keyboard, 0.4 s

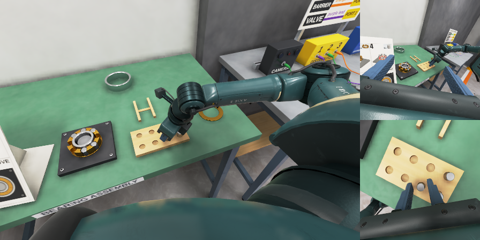R -45 454 352, -33 92 20, 50 -1 87, 32. L -406 187 -24, 41 7 91, 91 -3 -41, 110. Base. Head -31 48. Camera 497, 0 74 67, 100 0 0

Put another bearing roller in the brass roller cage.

R> f1 x23
